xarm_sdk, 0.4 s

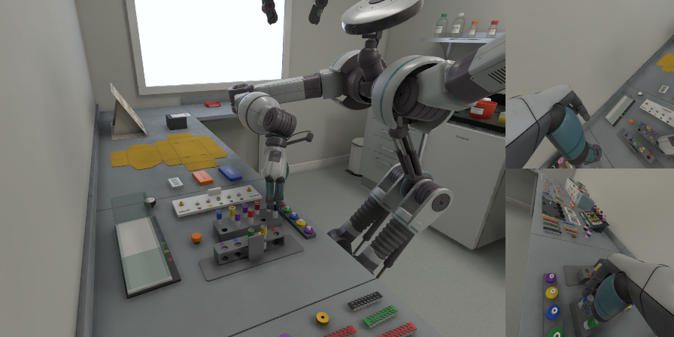R 504 238 78, 2 4 -100, 41 91 5, 7, tips 21 42 153, 34 69 155, 10 70 155. L 534 427 583, 0 0 -100, -100 0 0, 36, tips 21 -19 153, 22 -97 154, 8 -54 93. Base. Camera 704 1020 544, -15 -90 -40, -99 16 1
right.set_servo_cartesian([504.2, 237.8, 77.7, 177.4, 0.0, 155.6])
right.set_gripper_position(51)
right.move_thumb(21.5, 41.9, 153.5)
right.move_index(34.3, 68.6, 155.4)
right.move_middle(9.6, 70.1, 155.3)
left.set_servo_cartesian([534.1, 427.2, 583.0, 179.9, 0.0, -90.0])
left.set_gripper_position(260)
left.move_thumb(21.4, -18.8, 153.2)
left.move_index(21.7, -96.8, 154.4)
left.move_middle(8.3, -54.4, 92.9)
base.move(0.0, 0.0, 0.0)

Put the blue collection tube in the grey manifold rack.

right.set_servo_cartesian([504.2, 237.8, 81.9, 177.4, 0.0, 155.6])
right.set_gripper_position(0)
right.move_thumb(22.4, 51.3, 150.5)
right.move_index(33.2, 64.9, 153.3)
right.move_middle(8.5, 66.7, 152.7)
left.set_servo_cartesian([533.9, 427.0, 583.2, 179.9, 0.0, -90.0])
left.set_gripper_position(261)
left.move_thumb(21.2, -18.8, 153.1)
left.move_index(21.7, -97.1, 154.4)
left.move_middle(8.3, -54.5, 92.2)
